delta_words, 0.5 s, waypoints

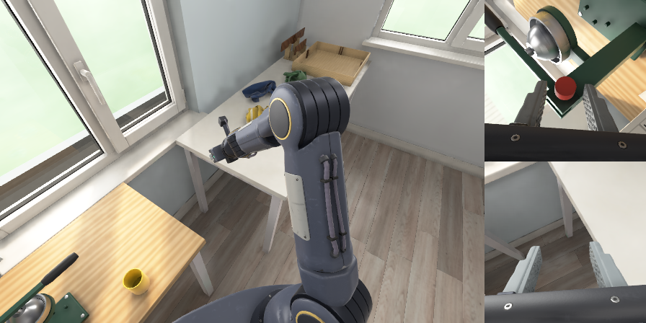R -84 590 582, -37 75 55, 83 0 56, 53. L -546 607 -12, -25 54 81, -39 70 -59, 40. Base. Camera 802, 0 74 67, 100 0 0

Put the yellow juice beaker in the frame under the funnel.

R left 70 up 1 near 68 tipaway 2 ccw 12 tipleft 4 open 35 L right 2 up 22 near 69 tipaway 0 B500500500
